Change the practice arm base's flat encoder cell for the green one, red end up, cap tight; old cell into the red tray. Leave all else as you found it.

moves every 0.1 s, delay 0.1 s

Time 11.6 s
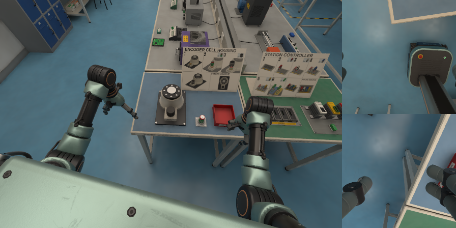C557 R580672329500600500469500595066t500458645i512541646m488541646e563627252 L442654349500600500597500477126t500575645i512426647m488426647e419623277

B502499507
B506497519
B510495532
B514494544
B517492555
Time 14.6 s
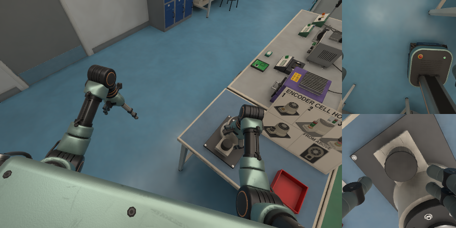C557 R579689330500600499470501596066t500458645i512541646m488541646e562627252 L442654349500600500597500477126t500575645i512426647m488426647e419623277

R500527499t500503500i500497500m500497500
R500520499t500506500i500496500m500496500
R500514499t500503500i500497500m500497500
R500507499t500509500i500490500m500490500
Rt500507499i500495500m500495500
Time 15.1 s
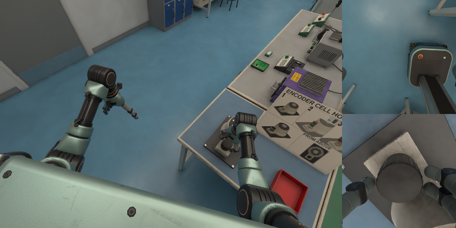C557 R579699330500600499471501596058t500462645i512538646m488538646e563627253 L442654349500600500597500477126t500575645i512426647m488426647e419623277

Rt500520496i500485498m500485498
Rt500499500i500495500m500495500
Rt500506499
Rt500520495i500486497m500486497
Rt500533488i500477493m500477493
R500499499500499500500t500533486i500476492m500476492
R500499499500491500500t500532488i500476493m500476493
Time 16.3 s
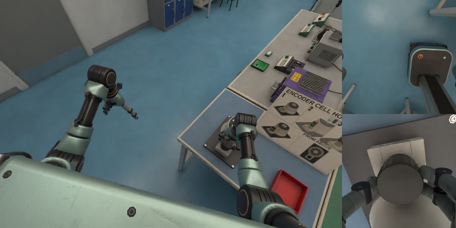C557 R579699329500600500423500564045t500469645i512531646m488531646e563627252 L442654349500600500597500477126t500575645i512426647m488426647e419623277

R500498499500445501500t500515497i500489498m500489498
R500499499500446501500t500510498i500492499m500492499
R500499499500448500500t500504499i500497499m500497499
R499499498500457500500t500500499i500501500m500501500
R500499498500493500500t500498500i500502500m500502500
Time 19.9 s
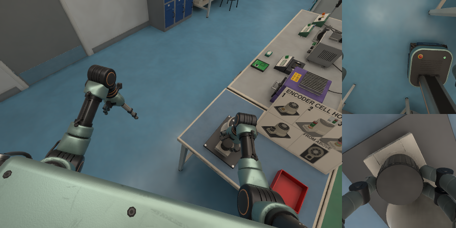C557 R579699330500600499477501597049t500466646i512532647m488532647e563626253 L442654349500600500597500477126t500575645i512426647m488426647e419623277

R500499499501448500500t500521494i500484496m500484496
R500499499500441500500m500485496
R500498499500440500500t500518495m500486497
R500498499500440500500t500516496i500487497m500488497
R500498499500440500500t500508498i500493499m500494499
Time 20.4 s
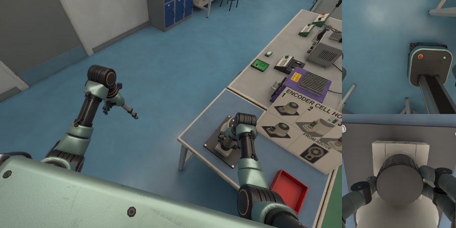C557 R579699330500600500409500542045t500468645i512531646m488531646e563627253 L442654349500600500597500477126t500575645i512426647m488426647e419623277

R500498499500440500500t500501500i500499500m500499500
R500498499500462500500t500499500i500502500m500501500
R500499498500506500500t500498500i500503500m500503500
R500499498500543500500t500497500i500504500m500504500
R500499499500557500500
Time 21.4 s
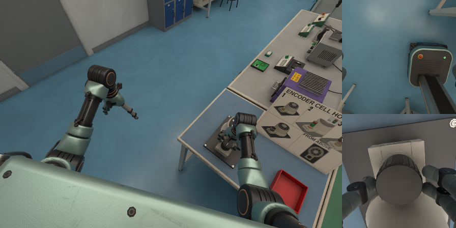C557 R579699330500600499449501586051t500465645i512534647m488533647e563626253 L442654349500600500597500477126t500575645i512426647m488426647e419623277

R500499499500511500500t500507499i500495499m500496499
R500499499501469500500t500516496i500489497m500489497
R500499499501446500500t500522493i500484496m500485496
R500499499500442500500t500518495i500487497m500488497
R500499499500441501500i500486497m500487497
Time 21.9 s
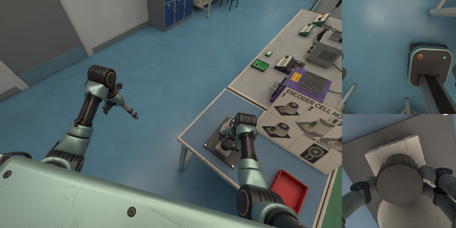C557 R579699330500600500439500579046t500468645i512531646m488531646e563627252 L442654349500600500597500477126t500575645i512426647m488426647e419623277

R500498499500440501500t500515497i500488498m500488498
R500498499500441500500t500507499i500495499m500495499
R499499499500440500500t500499500i500501500m500501500
R500499498500471500500t500498500i500502500m500502500
R500499498500515500500t500498500i500503500m500503500
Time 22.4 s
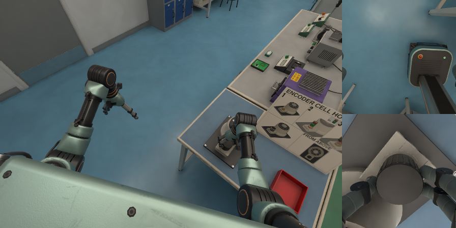C557 R579699330500600500401500486048t500467645i512532647m488531646e563627253 L442654349500600500597500477126t500575645i512426647m488426647e419623277

R500499498500548500500t500498500i500503500m500503500
R500499499500558500500
R500499499500559500500
R500499499500559500500m500501500
R501499499500558499500t500505500i500495500m500495500
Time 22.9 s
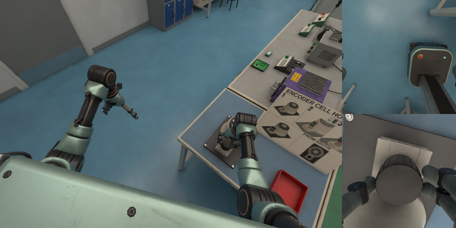C557 R579699330500600499420500560054t500464645i512535646m488535646e563627253 L442654349500600500597500477126t500575645i512426647m488426647e419623277

R501499499500560499500
R500499499500552500500i500495500
R500499499501531500500t500506498i500496499m500496499
Rt500516496i500490498m500490498
Rt500522493i500485496m500485496
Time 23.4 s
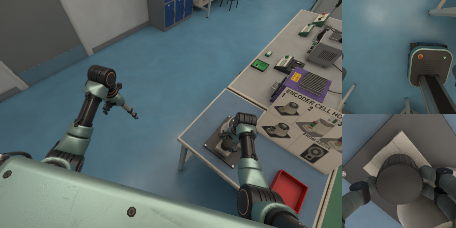C557 R579699330500600500488500599047t500467645i512532646m488531646e563627252 L442654349500600500597500477126t500575645i512426647m488426647e419623277

R500499499500500500500t500519495i500486497m500486497
Rt500519495i500485497m500485497
R500499500500493500500t500517496i500487498m500487498
R500499500500472500500t500516496i500488498m500488498
R500499499500452500500i500489498m500489498
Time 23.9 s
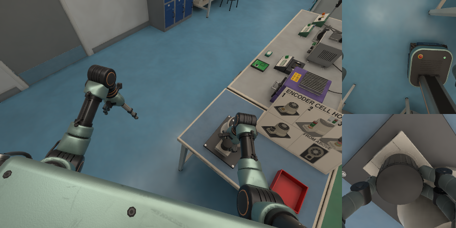C557 R579699330500600500472500596046t500468645i512531646m488530646e563627253 L442654349500600500597500477126t500575645i512426647m488426647e419623277

R500499499500442501500t500515497i500490498m500490498
R500499499500440501500t500514497m500491498
R500499499500441500500t500513497i500491498
R500499499500442500500t500511498i500493499m500493499
R500499499500441500500t500504500i500497500m500497500
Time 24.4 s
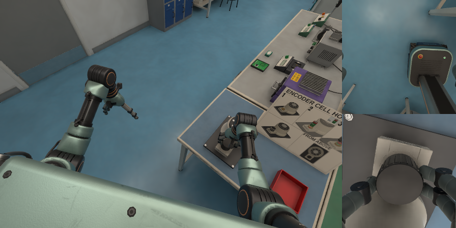C557 R579699330500600500403500524046t500468645i512531646m488531646e563627253 L442654349500600500597500477126t500575645i512426647m488426647e419623277

R500499498500443500500t500499500i500501500m500501500
R500499498500479500500t500498500i500502500m500502500
R500500498500523500500t500497500i500503500m500503500
R500499499500552500500t500497500i500503500m500503500
R500499499500558500500
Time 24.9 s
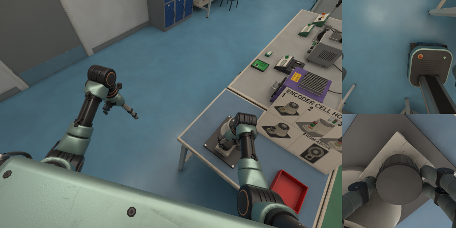C557 R579699330500600500401500515053t500464646i512534647m488534647e563627253 L442654349500600500597500477126t500575645i512426647m488426647e419623277

R500499499500559500500i500502500m500502500
R500499499500559500500
R501499499500560500500t500505500i500495500m500495500
R501499499500560500500m500495500
R501499499500538500500t500505500
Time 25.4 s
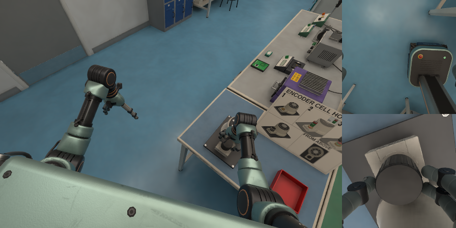C557 R579699330500600500465500594050t500466646i512532647m488532647e563627253 L442654349500600500597500477126t500575645i512426647m488426647e419623277

R500499499500494500500t500506499i500496499m500496499
R500499499500457500500t500514497i500490498m500490498
R500499499500443500500t500520494i500485496m500485496
R500498499500441500500t500517495i500487497m500487497
R500498499500440500500i500487497m500487497
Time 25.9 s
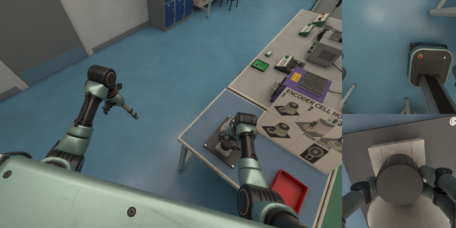C557 R579699330500600499418501557046t500468645i512531646m488531646e563626253 L442654349500600500597500477126t500575645i512426647m488426647e419623277

R500498499500441501500t500512497i500491498m500491498
R500498499500441501500t500503500i500497500m500497500
R500498499500449500500t500499500i500501500m500501500
R500499498501487500500t500498500i500502500m500502500
R500499498501531500500t500497500i500503500m500503500
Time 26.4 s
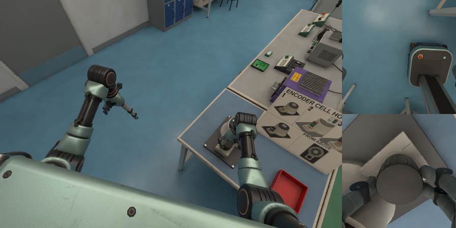C557 R579698330500600500402500481050t500466645i512532647m488532646e563627253 L442654349500600500597500477126t500575645i512426647m488426647e419623277

R500499498500554500500i500503500m500503500
R500499499500560500500t500498500
R500499499500559500500i500502500
R500499499500560500500t500502500i500498500m500498500
R500500499500559500500t500505500i500495500m500495500
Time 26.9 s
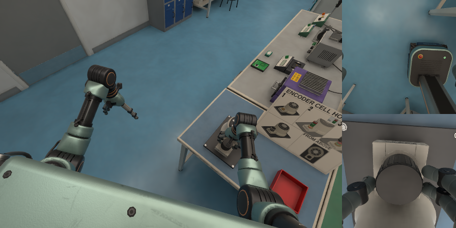C557 R579698330500600500433500574054t500464645i512535647m488535646e563627252 L442654349500600500597500477126t500575645i512426647m488426647e419623277

R501500499500558500500
R501499499500530500500t500504500m500497500
R500498499500484500500t500512497i500492498m500492498
R500499499500452500500t500520495i500486497m500486497
R500499499500441500500i500486497
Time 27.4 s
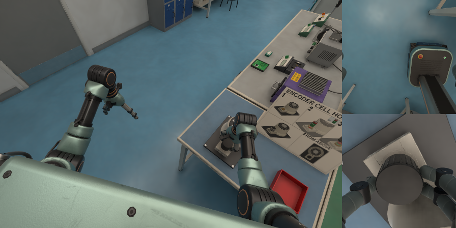C557 R579699330500600499445501584046t500468645i512531646m488531646e563627253 L442654349500600500597500477126t500575645i512426647m488426647e419623277

R500498499500442500500i500486497m500486497
R500498499500441501500t500516496m500488498
R500498499500441501500t500510498i500492499m500492499
R500498499500440500500t500502500i500499500m500499500
R500498499500455500500t500499500i500501500m500501500
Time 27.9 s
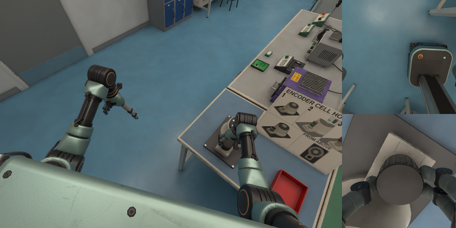C557 R579698330500600499400500493047t500467646i512532647m488531647e563627253 L442654349500600500597500477126t500575645i512426647m488426647e419623277

R500499498500497500500t500498500i500502500m500502500
R500499498500537500500t500497500i500503500m500504500
R500499499500556500500i500503500
R500499499500560500500
R501499499500559499500t500499500
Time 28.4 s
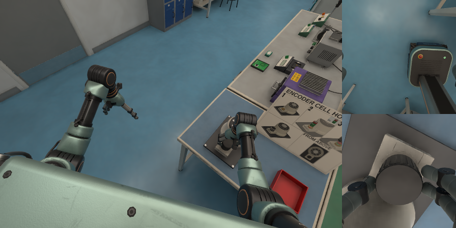C557 R579698330500600499410500544054t500464646i512535647m488535647e563626253 L442654349500600500597500477126t500575645i512426647m488426647e419623277

R500499499500559499500t500504500i500496500m500497500
R500499499501559500500t500505500i500495500m500495500
R500499499501557500500t500505500i500495500m500495500
R500500499500540500500t500505498i500497499
R500499499500517500500t500514496i500491498m500491498
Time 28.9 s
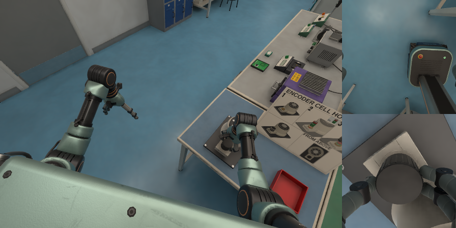C557 R579698330500600500484500599048t500467646i512532647m488532647e563627253 L442654349500600500597500477126t500575645i512426647m488426647e419623277

R500499499500504500500t500521494i500486497m500486497
Rt500518495i500487497m500488497
R500499499500498500500t500518496i500486497m500487497
R500499499500481500500t500516496i500487497m500489497
R500499499500458500500t500515497i500489498m500490498
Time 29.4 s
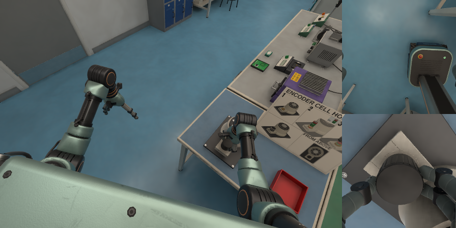C557 R579698330500600500478500597046t500468645i512531646m488531646e563627253 L442654349500600500597500477126t500575645i512426647m488426647e419623277

R500499499500445500500t500514497
R500499499500442500500t500513497i500490498m500491498
R500499499500442501500
R500499499500441501500
R500499499500441500500t500507499i500495499m500496499
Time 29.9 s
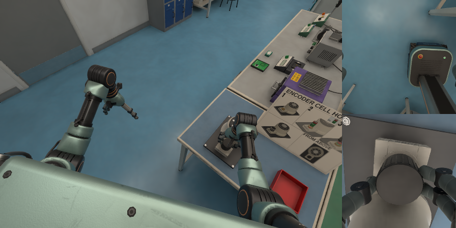C557 R579698330500600500405500532046t500468645i512531646m488531646e563627253 L442654349500600500597500477126t500575645i512426647m488426647e419623277

R500499498500440500500t500500501i500499500m500499500
R500499498500462500500t500498500i500501500m500501500
R500499498500507500500t500498500i500503500m500503500
R500499498500543500500t500497499i500504500m500504500
R500499499500557500500
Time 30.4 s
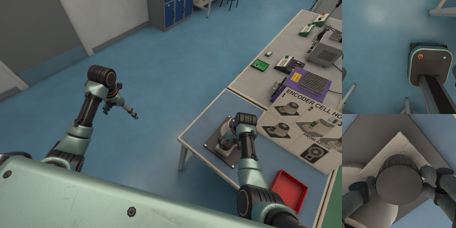C557 R579698330500600500400500506052t500464646i512534646m488534646e563627252 L442654349500600500597500477126t500575645i512426647m488426647e419623277

R500499499500559500500
R500499500500559500500t500499500
R501499499500560500500t500505500i500495500m500495500
R501499499500558499500
R501499499500550499500i500495500
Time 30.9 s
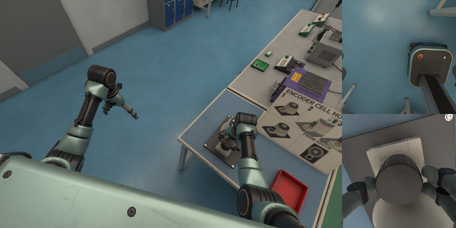C557 R579698330500600499457501590050t500466645i512533647m488532646e563627253 L442654349500600500597500477126t500575645i512426647m488426647e419623277

R500499499500512500500t500504500m500497500
R500499499500469501500t500515497i500489498m500490498
R500499499500445501500t500524493i500482496m500483496
R500499499501441500500t500522494i500483496m500484496
R500499499501441500500t500520494
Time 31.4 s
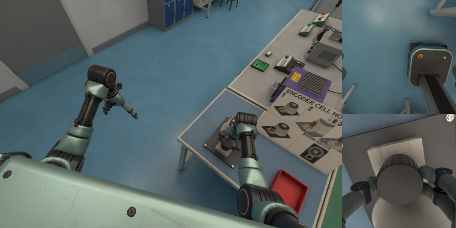C557 R579698330500600499424500565046t500468645i512531647m488531646e563627253 L442654349500600500597500477126t500575645i512426647m488426647e419623277

R500499499500441500500t500516496i500486497m500487497
R500499499500440500500t500507499i500494499m500494499
R500499499500442500500t500499500i500501500m500501500
R500499498500469500500t500498500i500502500m500502500
R500499498500516500500t500498500i500503500m500503500
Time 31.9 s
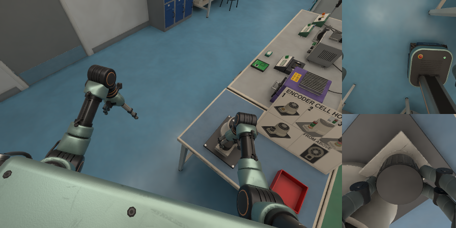C557 R579698330500600500402500479050t500466645i512533647m488532646e563627253 L442654349500600500597500477126t500575645i512426647m488426647e419623277

R500499499500548500500t500497500i500503500m500503500
R500499499500559500500i500503500
R500499499500559500500m500502500
R500499499500559500500
R501499499500560500500t500505500i500495500m500495500
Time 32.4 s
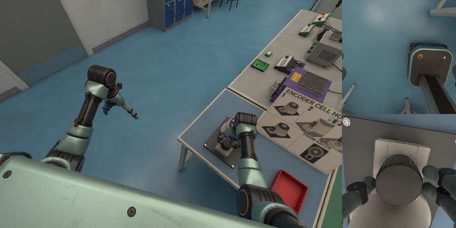C557 R579698330500600499420500560055t500463645i512536647m488535646e563627253 L442654349500600500597500477126t500575645i512426647m488426647e419623277

R501499499500558500500m500495500
R501499499500544500500t500505500i500495500m500495500
R500499499501503500500t500507499i500496499m500496499
R500499499501463500500t500517495i500488497m500489497
R500499499500444500500t500523493i500483496m500483496
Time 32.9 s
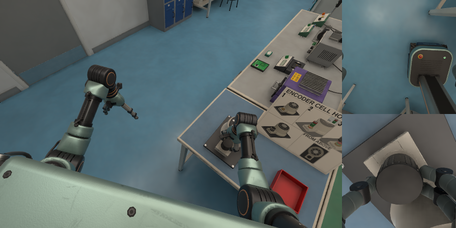C557 R579698330500600500453500588046t500468645i512531646m488531646e563627252 L442654349500600500597500477126t500575645i512426647m488426647e419623277

R500499499500441500500t500519495i500486497m500486497
R499498499500441500500i500485497m500485497
R499498499500440500500t500514497i500489498m500489498
R500499499500441500500t500506499i500496499m500496499
R500499498500443501500t500500499i500501500m500501500
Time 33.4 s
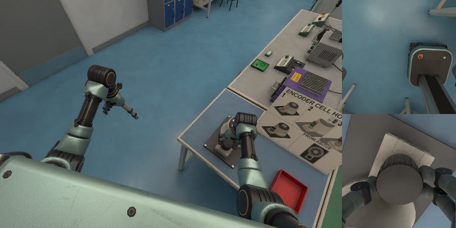C557 R579698330500600500400500503046t500468645i512531646m488531646e563627252 L442654349500600500597500477126t500575645i512426647m488426647e419623277

R500499498500478500500t500499500i500502500m500502500
R500499498500523500500t500498500i500503500m500503500
R500499499500551500500t500498500i500503500m500503500
R500499499500558500500t500498500i500503500
R500499499500559500500
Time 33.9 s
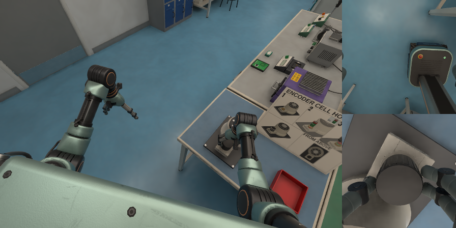C557 R579698330500600500407500536053t500464645i512535646m488534646e563627253 L442654349500600500597500477126t500575645i512426647m488426647e419623277

R500499499500559500500m500501500
R501499499500558500500t500505500i500495500m500496500
R501499499500560499500t500505500i500495500
R501499499500549499500i500495500m500496500
R500499499500526500500t500506499m500496500
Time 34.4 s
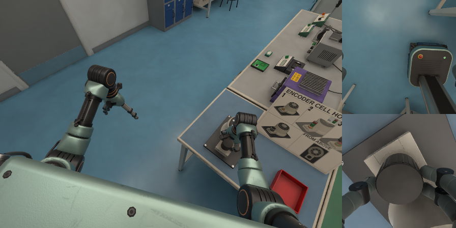C557 R579698330500600499481501598049t500466645i512532646m488532646e563627253 L442654349500600500597500477126t500575645i512426647m488426647e419623277

R500499499t500516496i500490498m500490498
Rt500524493i500483496m500483496
Rt500521494i500485496m500485496
Ri500484497m500485497
Rt500518495i500486497m500487497
R500498500t500516496i500488498m500488498
Rt500515497i500489498m500489498
Rt500514497m500490498
Rt500514497i500490498
Rt500513497i500491498m500491498
R500498500501497500500
R500498500501479500500t500512497
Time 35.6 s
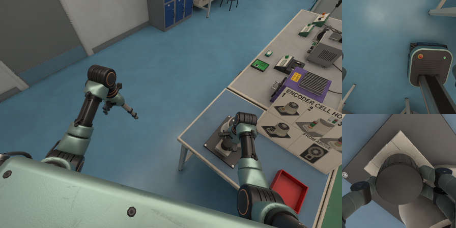C557 R579698330500600499488501599046t500468645i512531646m488531646e563627253 L442654349500600500597500477126t500575645i512426647m488426647e419623277

R500498500500457500500m500492498
R500498500500443500500
R500498499500441501500
R500498499500441501500
R500498499500441500500t500513497
